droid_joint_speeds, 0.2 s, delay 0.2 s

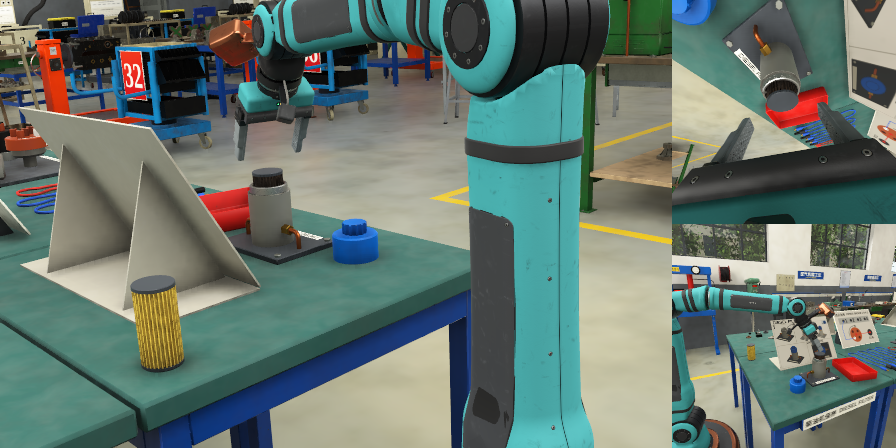R joints 17 -5 101 0 53 0, 689 -192 177, 48 -15 -86, 29 96 0, 90. Base. Camera -379 616 423, 72 -64 -28, -67 -74 -6

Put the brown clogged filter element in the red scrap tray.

[0.00, 0.03, 0.08, 0.00, -0.11, 0.00, 0.22, 0.000, 0.000, 0.00]
